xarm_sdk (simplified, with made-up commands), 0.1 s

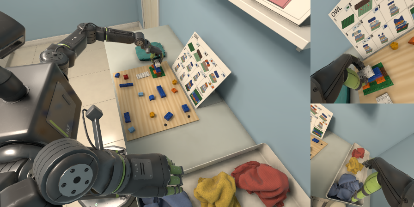R 370 -261 414, 0 0 -100, 100 0 0, 96, tips 15 -12 123, 21 106 124, 4 106 125, -13 107 122, -28 104 102. L 514 548 96, 0 -1 -100, -98 -20 0, 26, tips 15 -28 124, 23 -68 125, 6 -68 125, -10 -43 56, -22 -42 51. Base. Camera 377 -349 820, 7 59 -80, 99 -16 -3
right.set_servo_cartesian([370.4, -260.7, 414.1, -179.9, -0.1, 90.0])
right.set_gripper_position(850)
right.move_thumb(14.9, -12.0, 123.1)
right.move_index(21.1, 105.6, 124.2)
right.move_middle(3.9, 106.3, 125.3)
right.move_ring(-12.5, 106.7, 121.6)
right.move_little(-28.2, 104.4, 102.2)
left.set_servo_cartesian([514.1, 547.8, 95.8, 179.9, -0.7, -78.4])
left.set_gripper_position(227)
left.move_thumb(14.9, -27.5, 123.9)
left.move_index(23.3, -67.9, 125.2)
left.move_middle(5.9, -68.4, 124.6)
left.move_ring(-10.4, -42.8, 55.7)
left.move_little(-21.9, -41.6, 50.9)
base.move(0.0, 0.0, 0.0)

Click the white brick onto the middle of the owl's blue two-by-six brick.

right.set_servo_cartesian([370.3, -260.7, 414.1, -179.9, -0.1, 90.0])
left.set_servo_cartesian([515.4, 547.3, 91.8, 180.0, -0.4, -83.3])
left.set_gripper_position(94)
left.move_thumb(18.9, -57.6, 112.1)
left.move_index(21.6, -51.8, 120.2)
left.move_middle(5.1, -54.3, 118.8)
left.move_ring(-10.2, -42.3, 55.8)
left.move_little(-21.5, -41.5, 50.9)
base.move(0.0, -0.1, 0.0)
